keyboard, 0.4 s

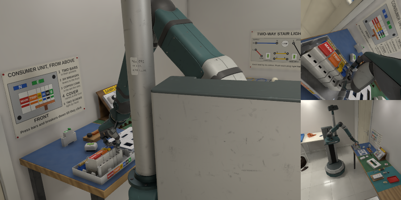R -185 508 1018, 13 97 21, -83 -1 55, 25, tips 16 19 124, 16 72 126, 7 45 63. Base. Camera 586, -2 31 95, 100 6 0

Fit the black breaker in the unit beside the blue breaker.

> f10 x15
